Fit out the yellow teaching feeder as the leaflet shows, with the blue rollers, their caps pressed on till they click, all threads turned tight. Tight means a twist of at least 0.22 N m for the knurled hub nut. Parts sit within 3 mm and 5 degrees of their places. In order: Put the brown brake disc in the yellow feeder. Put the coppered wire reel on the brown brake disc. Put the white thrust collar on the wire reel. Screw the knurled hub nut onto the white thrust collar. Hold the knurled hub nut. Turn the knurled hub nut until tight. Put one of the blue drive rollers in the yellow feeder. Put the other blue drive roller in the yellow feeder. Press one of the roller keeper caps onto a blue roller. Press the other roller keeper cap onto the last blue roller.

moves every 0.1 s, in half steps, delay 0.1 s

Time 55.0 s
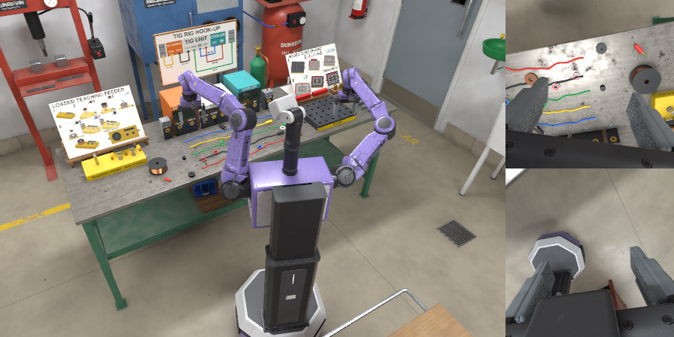C541 R620778673500600500599500515094e647747597 L428759623500600500401500485094e489717567

hold
L501504504
L505524524496498503500e496506513
L516560558493494505500e492514530
L530608598489488508500e484524552
L550656631490486510500e479536569
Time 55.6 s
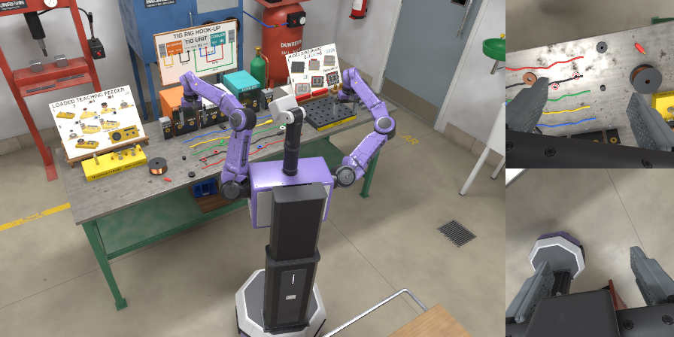C541 R620777672500600500599500515094e647747597 L429765628498600497402498483094e488719571

L574694646492486510500e478548582
L601720647497486507500e476560586
L627726636505488503500e478566584
L643714614510488498500e480566575
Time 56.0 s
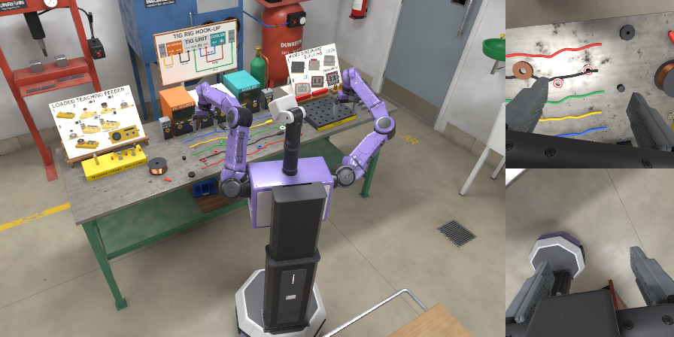C541 R620778673500600500599500515094e647747597 L442798653493599491404491474094e484729586

L645686592515490493500e483560560
L627644565514490489500e487550545
L596598542512494489500e489536529
L555552522509496492500
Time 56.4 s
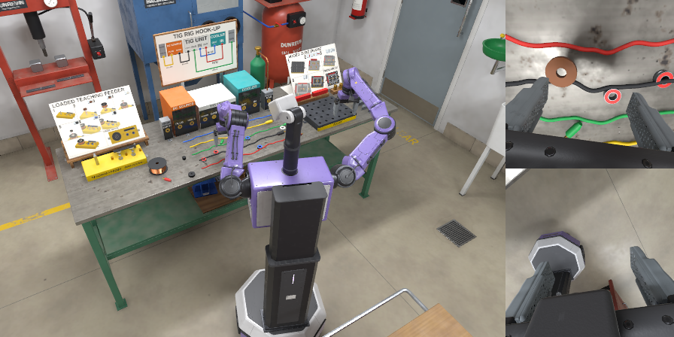C541 R620778673500600500599500515094e647747597 L465829668497600497405496468094e481739596

hold
hold
hold
hold
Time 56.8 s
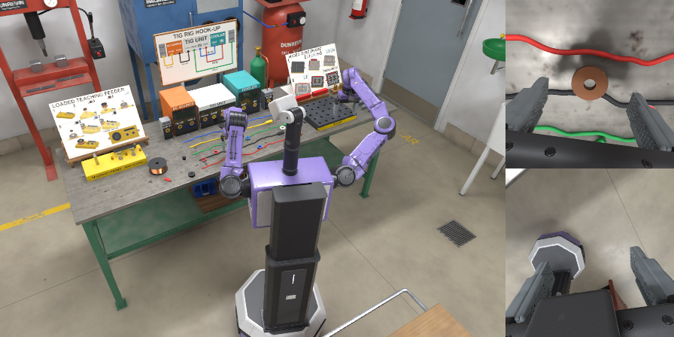C541 R620778673500600500599500515094e647747597 L470834670500600500406500467094e481740596

L500502500500500500476
L500510500
L502520498
L502530498
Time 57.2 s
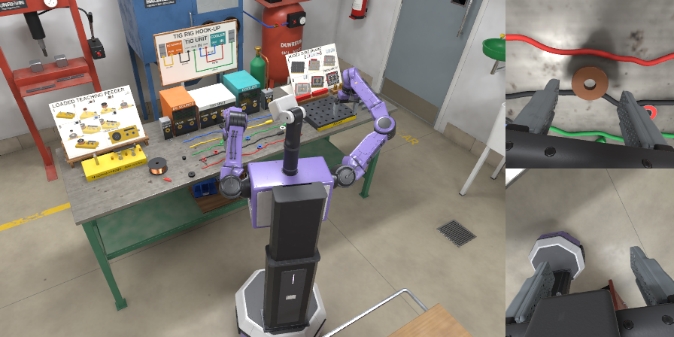C541 R620778673500600500599500515094e647747597 L470834670500600500406500467070e481740597

L502538498500500498500
L500538498
L500532500
L500520500
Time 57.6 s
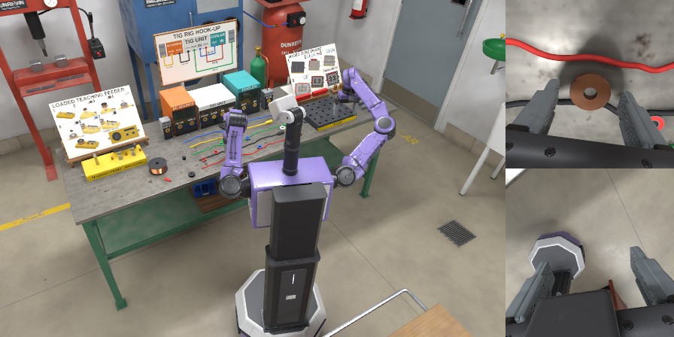C541 R620778673500600500599500515094e647747597 L470841670501600500406500467070e480743599

hold
hold
L500498500502500500460
L500498500502500500460
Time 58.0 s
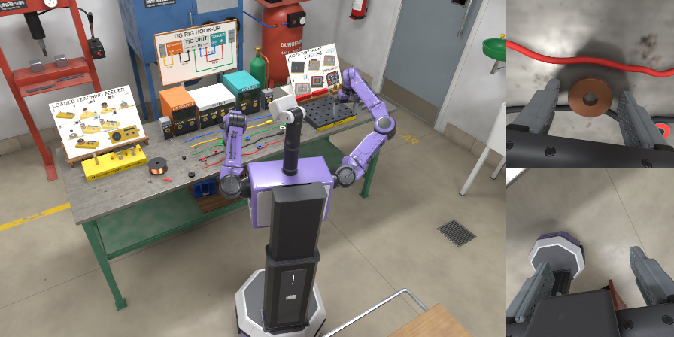C541 R620778673500600500599500515094e647747597 L470842670501600500406500467069e480744599

L500500500500500500460
L500500500500500500490
L500500500500500500490
L500500500500500500490
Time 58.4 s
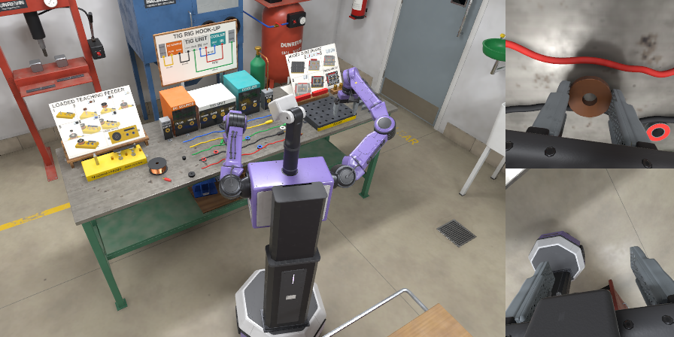C541 R620778673500600500599500515094e647747597 L470842670501600500406501467047e480743599

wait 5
L500482500
L493464497500498500500
L469442486500488500500
L439436469500476500500
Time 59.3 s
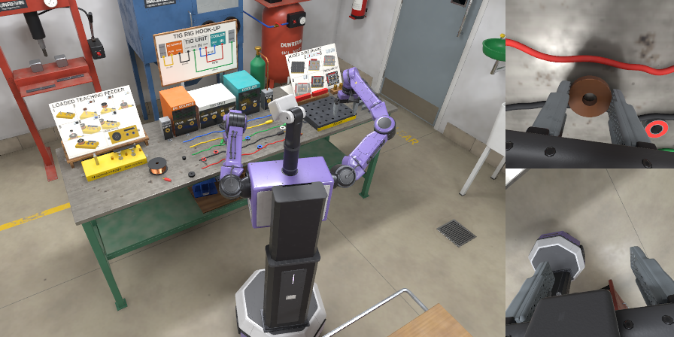C541 R620778673500600500599500515094e647747597 L470839670501600500406501466047e480741597

L410438457500464500500
L391448446500456500500
L384460439498452500500
L383466435498450500500
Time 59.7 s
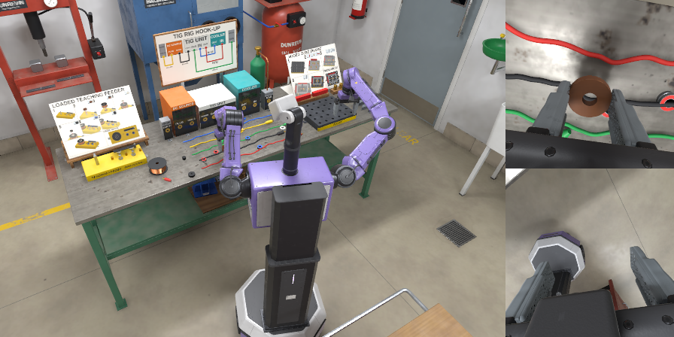C541 R620778673500600500599500515094e647747597 L455829662501600501415501447047e474732590

L384470431498450500500
L386472429498448500500e471474469
L387472425498448500500e474478471
L389474422498448500500
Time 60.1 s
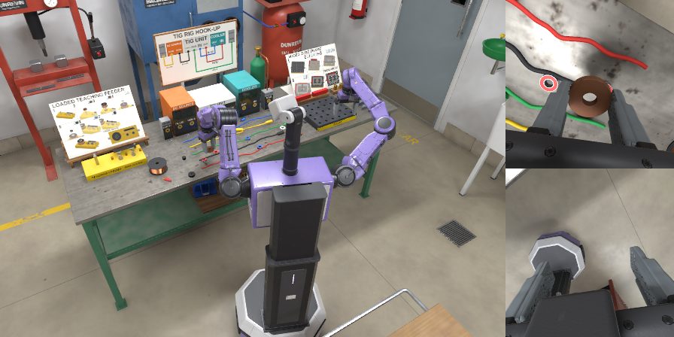C541 R620778673500600500599500515094e647747597 L435823650501600500435501424047e469728585

L390476420500450500500
L392478419500450500500
L394480417500450500500
L402482417498452500500
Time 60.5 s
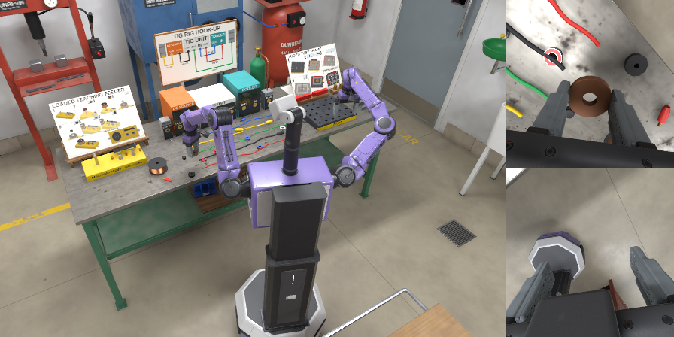C541 R620778673500600500599500515094e647747597 L416819636501600501461501408047e462724579

L421486432498462502500
L446488452498474502500
L473494475498486502500
hold
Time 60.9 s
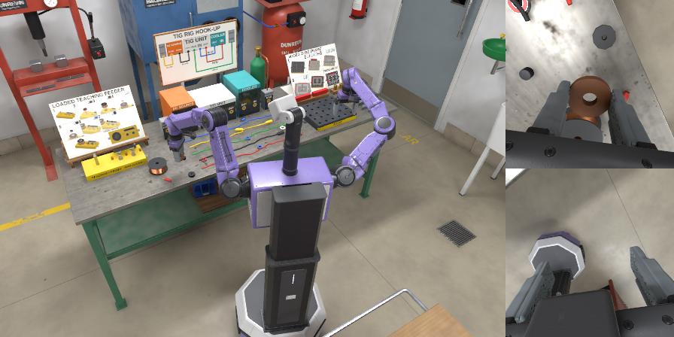C541 R620778673500600500599500515094e647747597 L402817625501600500483500402047e459723576

L498500498
L500500500500500500500
hold
hold
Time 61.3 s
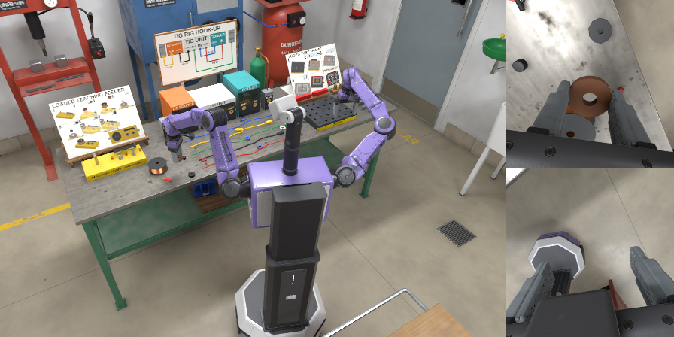C541 R620778673500600500599500515094e647747597 L402817624500600500484500401047e459724576

B500500497
B500500491
B500500482
L500498500 B500500475
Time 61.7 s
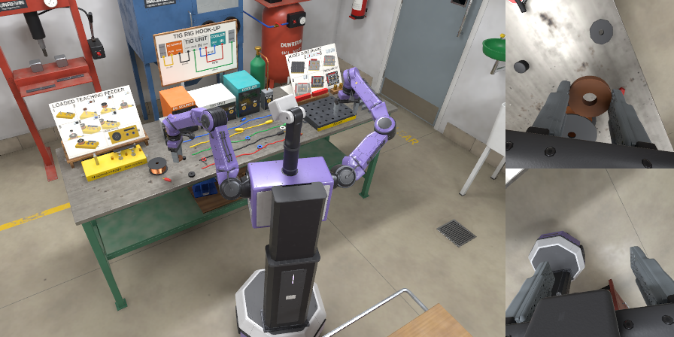C541 R621778672500600500599500514094e648747595 L403817626501600500483500402047e460723578

R504500497 L502498502 B500500468
B500500461
B500500454
R502500500 B500500448
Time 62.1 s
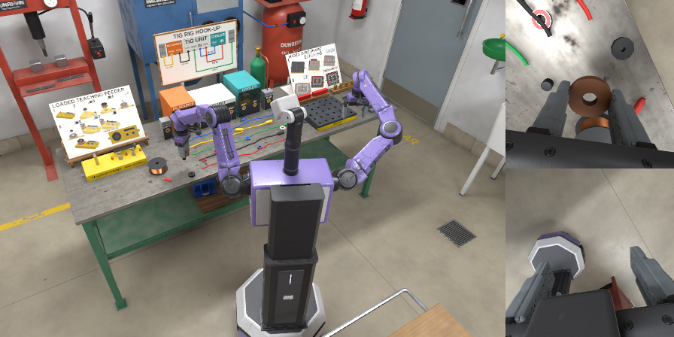C541 R635778663500600500600500504094e654747583 L413817639500600500473500404047e465724586

L502498502 B500500443
R502500500 B500500437
B500500432
R502500498 B500500427
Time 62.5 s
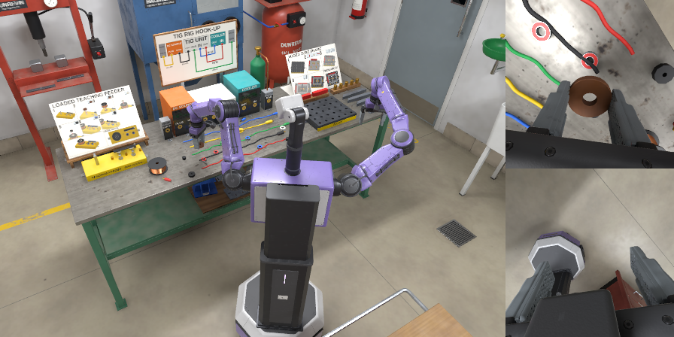C541 R656778646500600500599500488094e662747562 L433817659500600500458500409047e476724598

B500500423
L500500500 B500500419
B500500416
L502500500 B500500413
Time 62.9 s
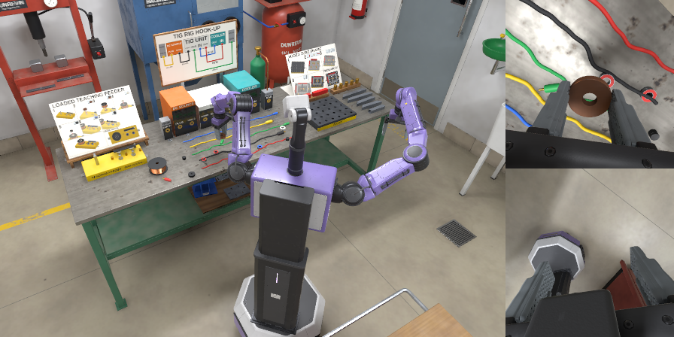C541 R678778618500600500594500466094e666747534 L464817679500600500439500421047e493724611

B500500411
R500498498 B500500410
B500500409
B500500408
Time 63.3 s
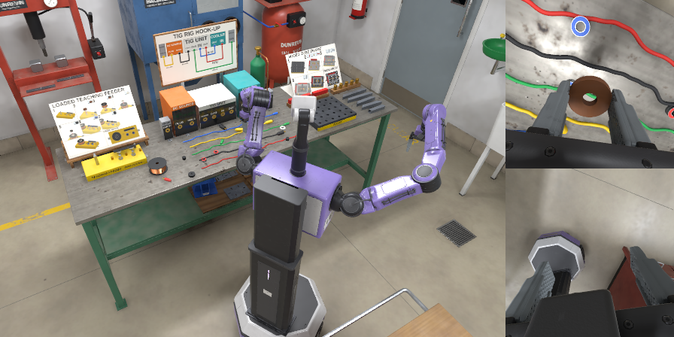C541 R696778581500600500583500444094e663747502 L503817693500600500421500438047e515724620

B500500408
B500500410
B500500411
B500500413
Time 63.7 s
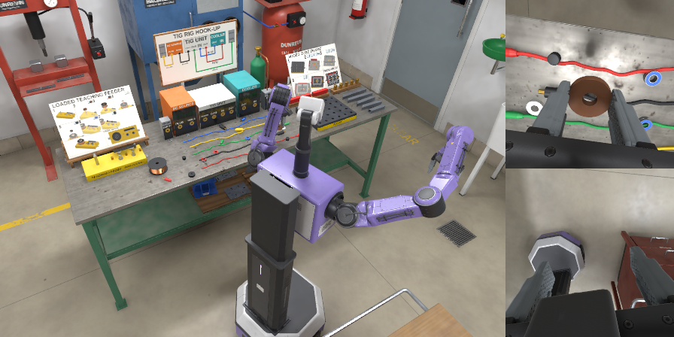C541 R703778539500600500566500425094e652747472 L546817697500600500408500460047e538724623

B500500416
B500500420
B500500423
B500500427
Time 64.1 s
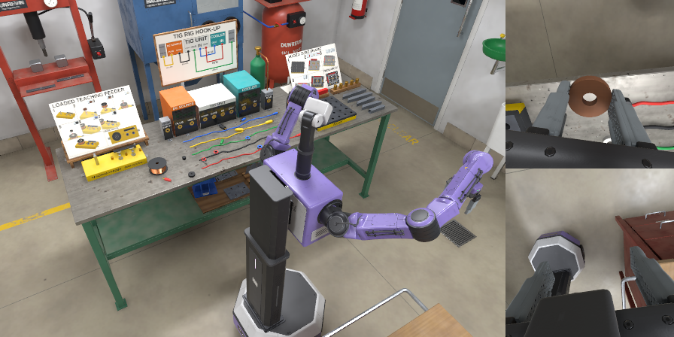C541 R701778501500600500547500412094e636747448 L584817691500600500402500482047e560724621

B500500432
L498500500 B500500438
R500500502 B500500444
L498500502 B500500450
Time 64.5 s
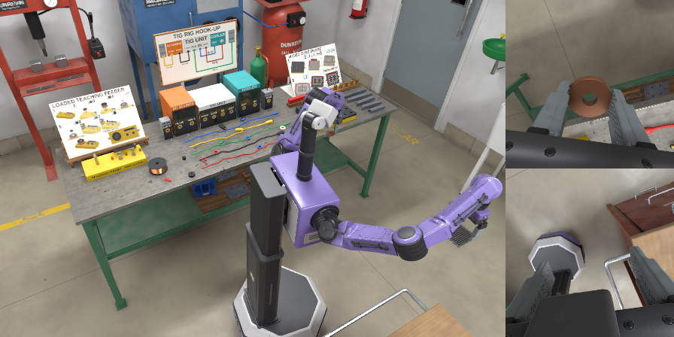C541 R693778472500600500530500405094e620747432 L613817680500600500400500501047e576724616

L498500502 B500500456
L498500502 B500500462
B500500469
R500500502 B500500476
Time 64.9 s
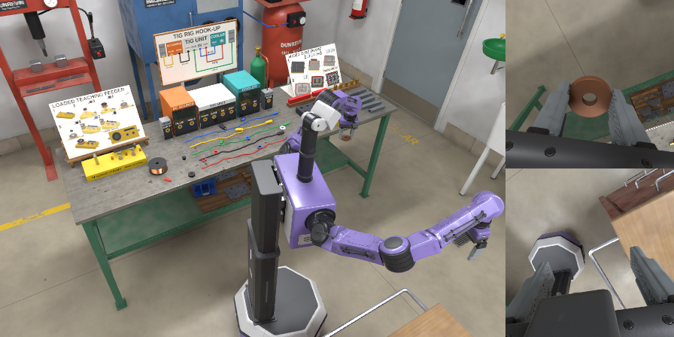C541 R685778454500600500518500402094e609747424 L631817670500600500401500513047e585724612

L498500502 B500500484
R501500504 L496500503 B500500491
R501498504 B499500498
B495500502
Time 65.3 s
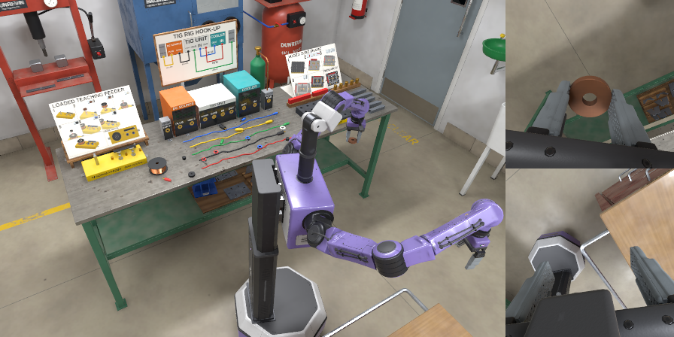C541 R682778448500600500514500401094e606747422 L636817667500600500401500517047e587724610

B488500506
B481500508
B475500511
B469500513
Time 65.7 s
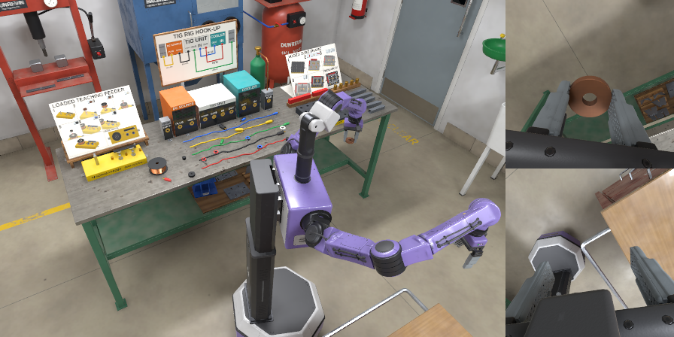C541 R678778450500600500515500401094e601747423 L629817667500600500401500516047e579724610

B463499516
B457499519
B452499520
R496498501 L496498501 B446499521
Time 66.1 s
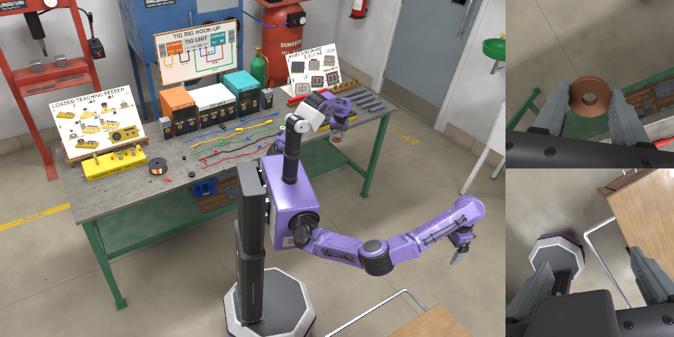C541 R667778454500600500520500402094e590747423 L607817669500600500401500511047e559724609

B442499523
B437498526
B434498527
B430498529
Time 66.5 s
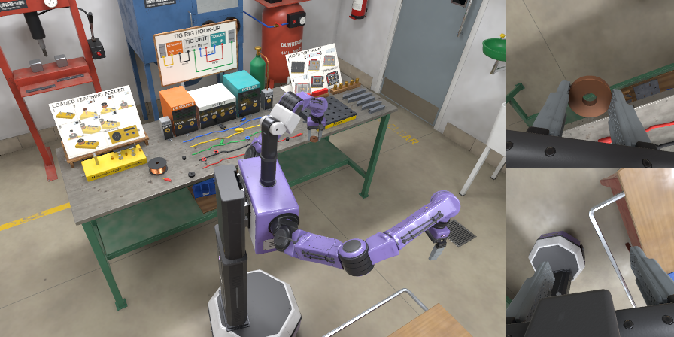C541 R648778459500600500527500404094e573747423 L574817669500600500400500504047e528724606

B427498528
B425498530
L498498498 B423498531
B422498532
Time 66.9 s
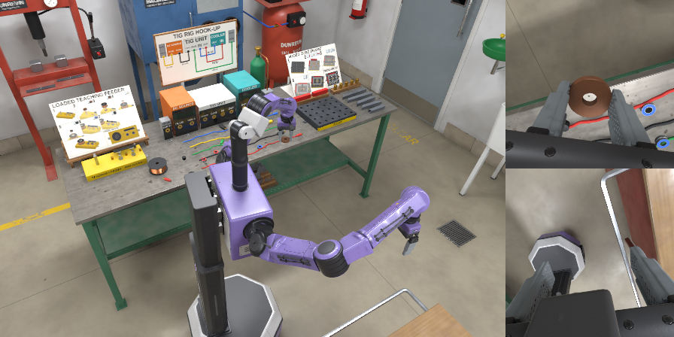C541 R624778462500600500535500406094e553747420 L533817666500600500400500496047e493724599

B420497533
B420497533
B421497532
B422498530
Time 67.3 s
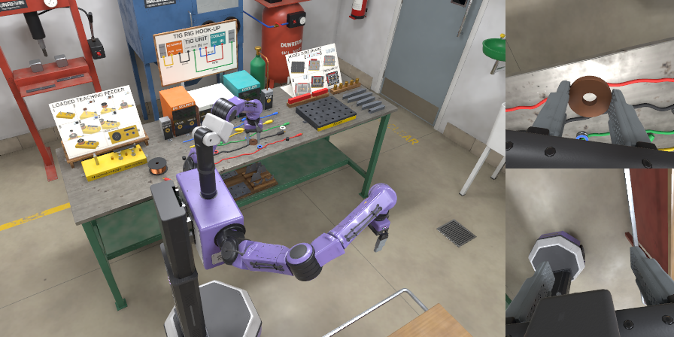C541 R599777465500600500543500410094e531747416 L488817659500600500401500486047e454724589

B423498531
B424498531
R500500500 B427498531
B430498528
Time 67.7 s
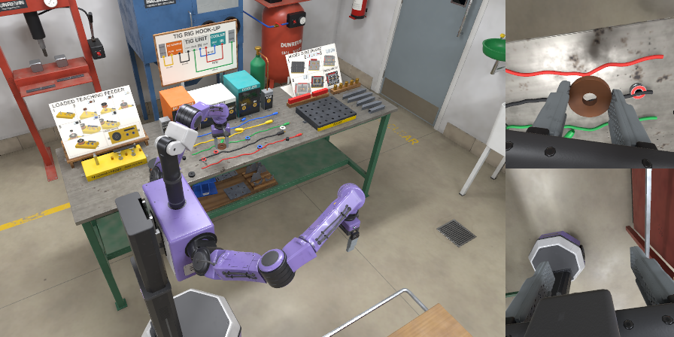C541 R574778464500600500551500414094e511747410 L447817648500600500403500478047e420724575

B434498527
B438498525
B442498523
B447499521
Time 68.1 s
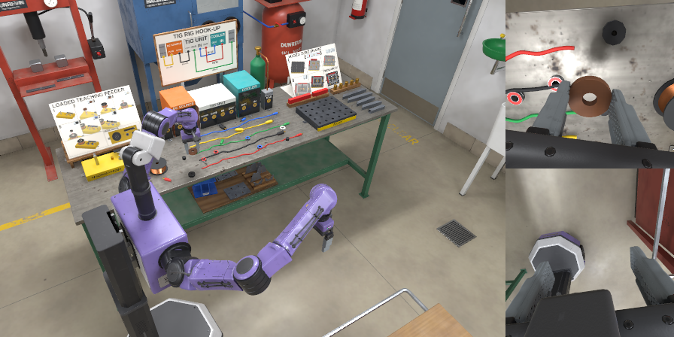C541 R552777463500600500557500418094e495747404 L412817636500600500404500470047e391723562

B452499519
R502500498 L504500499 B457499517
R504502499 B463499515
B469499512
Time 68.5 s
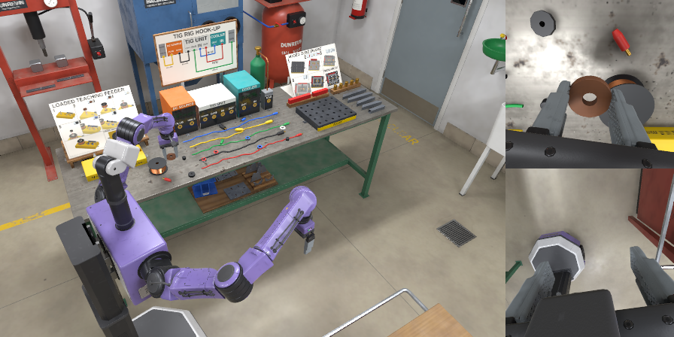C541 R537777460500600500562500421094e484747399 L388817625500600500406500465047e372723551

L502500502 B475499509
B481499507
B488499504
hold
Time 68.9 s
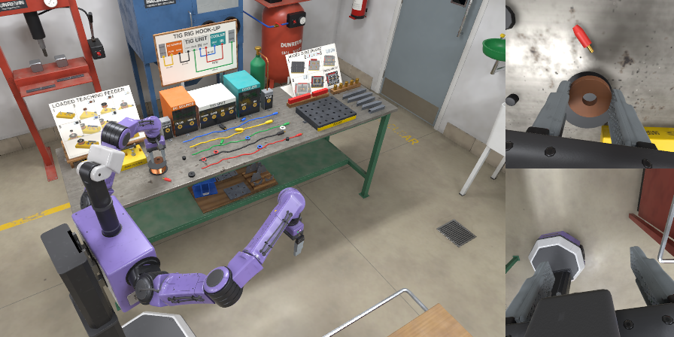C541 R530777458500600500564500423094e479747396 L376817620500600500407500463047e364723546

hold
R502502502
hold
hold
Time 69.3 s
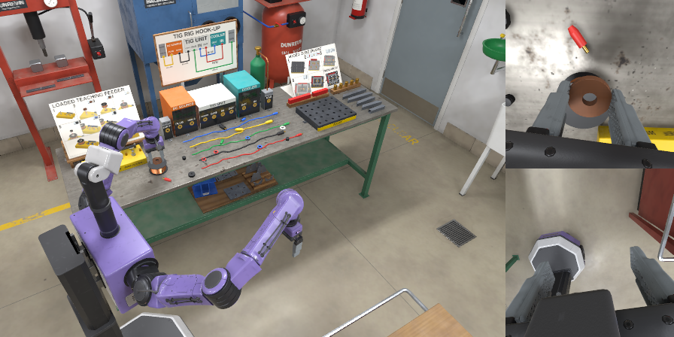C541 R530778458500600500564500423094e479747395 L376817620500600500407500463047e364724546

hold
hold
hold
hold
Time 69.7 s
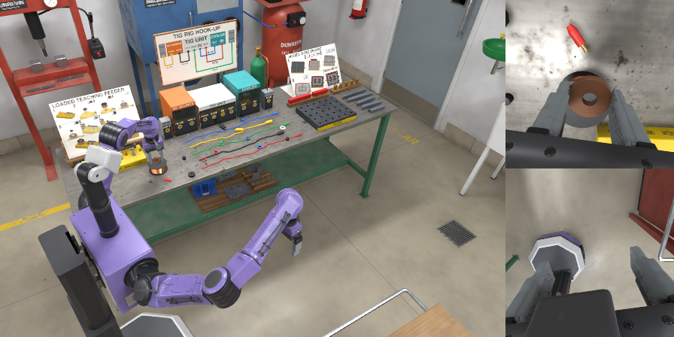C541 R530778458500600500564500423094e479747396 L376817619500600500407500463047e364724546

hold
hold
L485496505500494500500 B500500500
L464490513500488500500
L428482527500474500500
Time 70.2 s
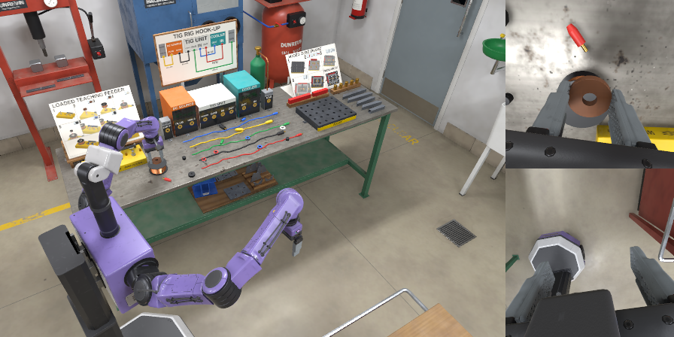C541 R530778458500600500564500423094e479747396 L374816620500600500408500461047e363723546

L397474535500464500500
L369468540500454500500
L357464539500448500500
L352462535500446502500
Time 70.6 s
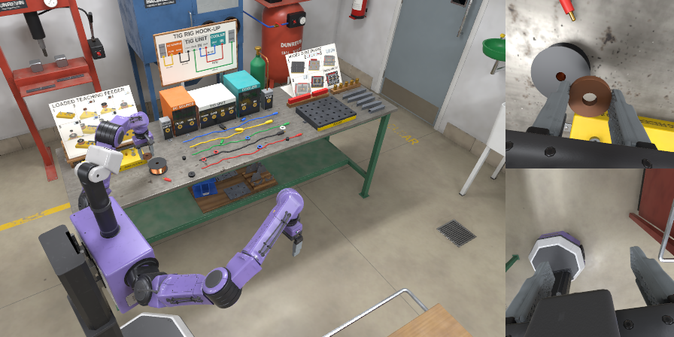C541 R530778458500600500564500423094e479747396 L357812626501600500419500442047e355723550

L351462530500446502500
L349462522500446502500
L348462516500444502500
L347462508500444502500
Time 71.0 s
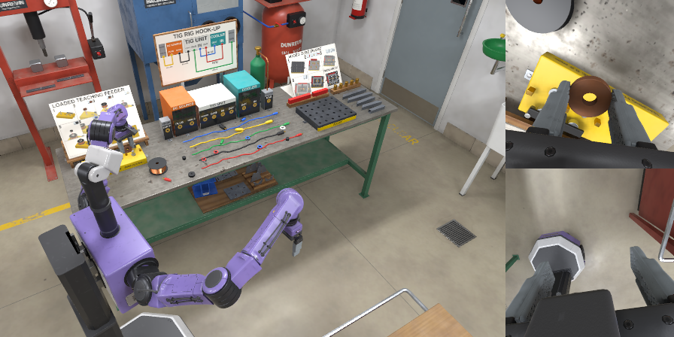C541 R530778458500600500564500423094e479747396 L331805631501600500442500419047e346724553

L347462502500444502500
L352464495500446500500e455516521
L364466490500450500500e466518523
L392472489500460502500e475516517
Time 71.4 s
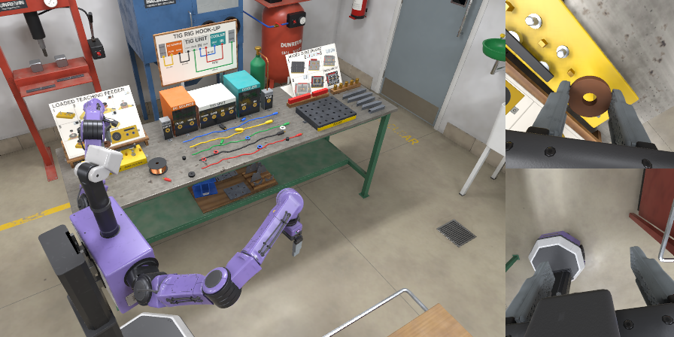C541 R530778458500600500564500423094e479747396 L304799631501600500472500404047e337726557

L427480490500472502500
L462490493
L485494497500494502500
hold
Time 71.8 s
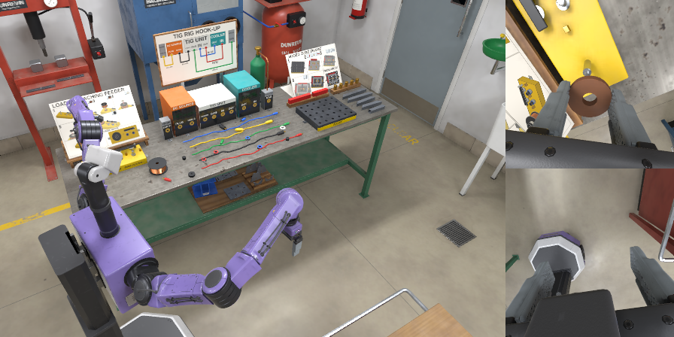C541 R530778458500600500564500423094e479747396 L292795629500600500488500401047e334728558

hold
hold
L500514502
L500530502
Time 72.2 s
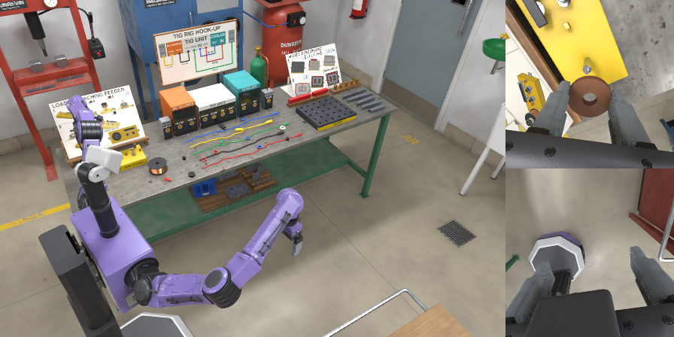C541 R530778458500600500564500423094e479747396 L292795630500600500488500401047e335728558

L501562504
L500586508500500498500
L500594508
L499584506
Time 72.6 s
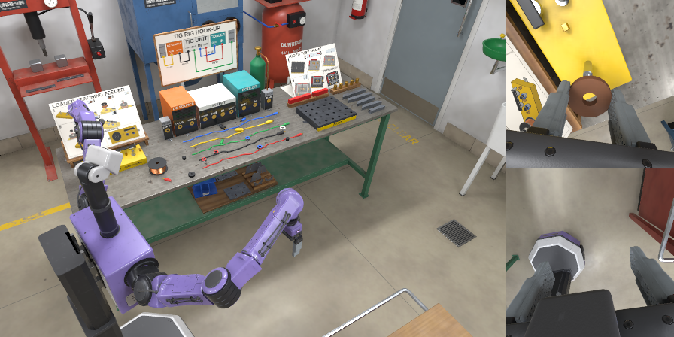C541 R530778458500600500564500423094e479747396 L292806630500600500488500401047e334731562

L500562502
L502544498
L502540498
L502548500
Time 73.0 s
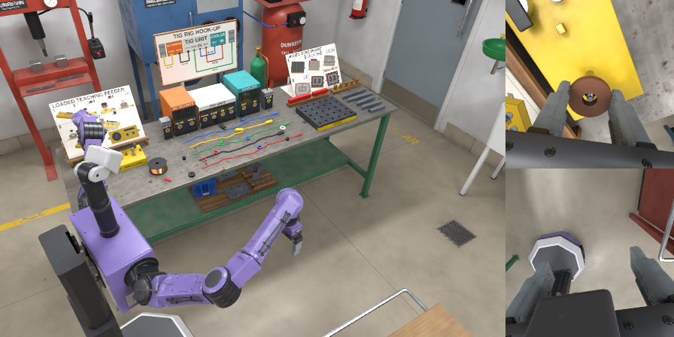C541 R530778458500600500564500423094e479747396 L292817631501600500488500401047e334734564

L500566500
L498574500500500500490
L498564500500500500490
L500544500500500502490
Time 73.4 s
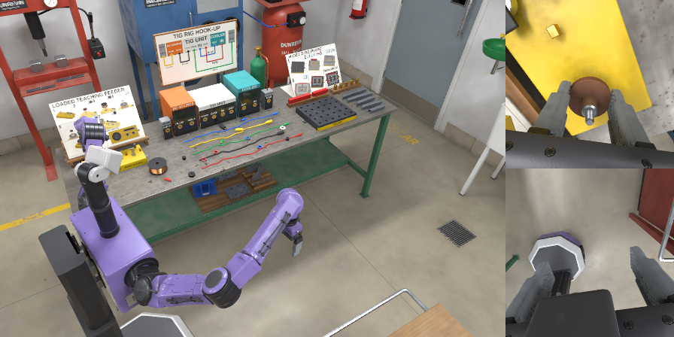C541 R530778458500600500564500423094e479747396 L292829631501600500488500401046e333738568

L500522500
hold
hold
hold
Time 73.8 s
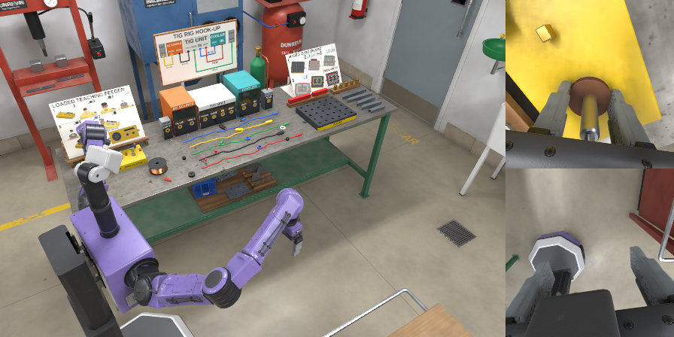C541 R530778458500600500564500423094e479747396 L292832631500600500488500401046e333739568

hold
hold
L500502500500500500519
hold
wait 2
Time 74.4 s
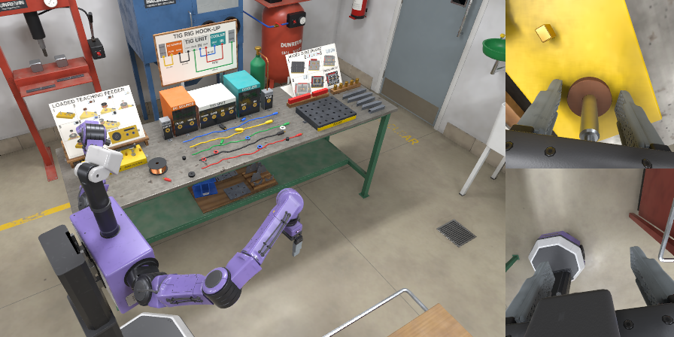C541 R530778458500600500564500423094e479747396 L292833631500600500488500401065e333739568

L500490498
L500474500
L500446500
L500414500
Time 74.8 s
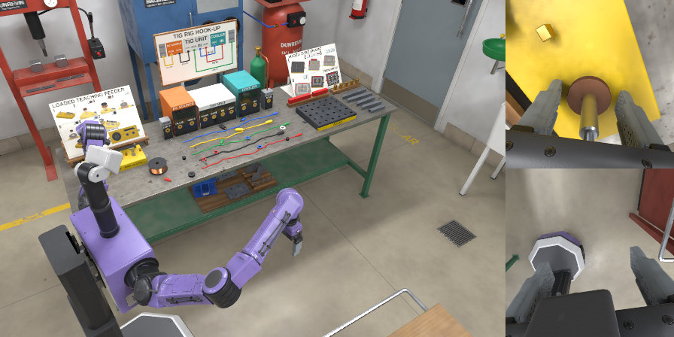C541 R530778458500600500564500423094e479747396 L292830631500600500488500401065e333737567

L509398494499498496500
L526398487498494490500
L556428475498486478500e507462462
L593470463497478464500e516466466
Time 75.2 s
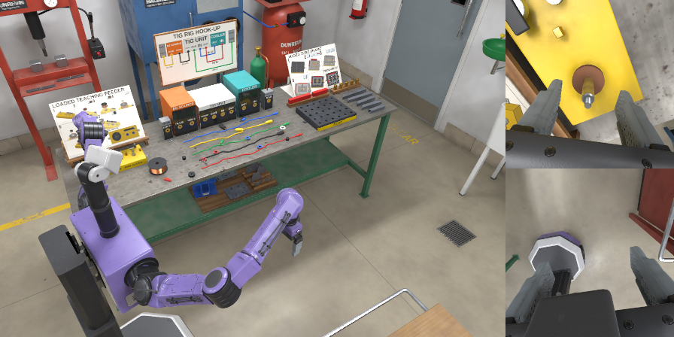C541 R530778458500600500564500423094e479747396 L294814630503600500490500400065e334730561

L622508455499470451500e531474473
L637530459499468445500e530478478
L640540466503466442510e525484483
L640544474506464440500e511488486
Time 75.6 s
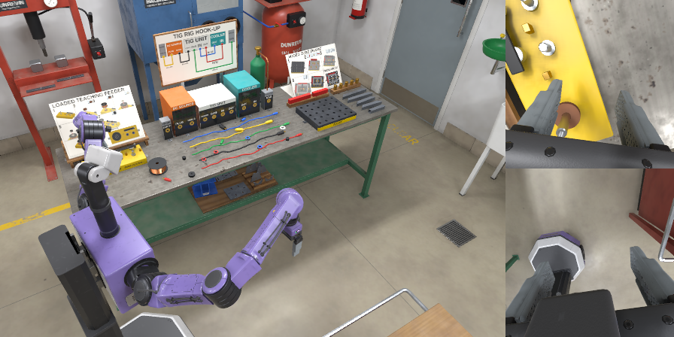C541 R530778458500600500564500423094e479747396 L315814623530595503507501400070e339726557

L637546483510462439510e511494494
L633546492514460436500e500500500
L627546501518460435510e494510511
L616546510524458434500e476518521
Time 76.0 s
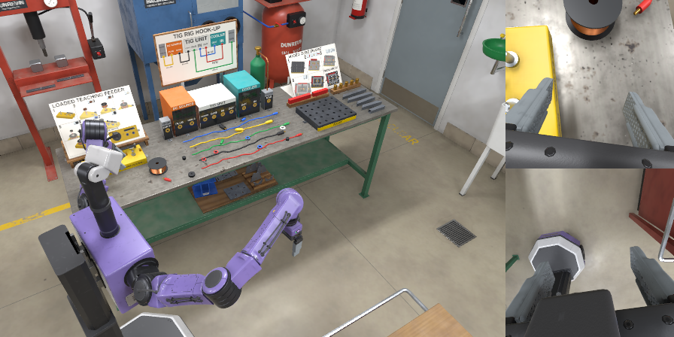C541 R530778458500600500564500423094e479747396 L338822620560578519529500404094e341726556

L599542515528458435500e465528531
L579534517531458439500e455538540
L556524513528462447500e452540538
L535514509525470460500e453534530
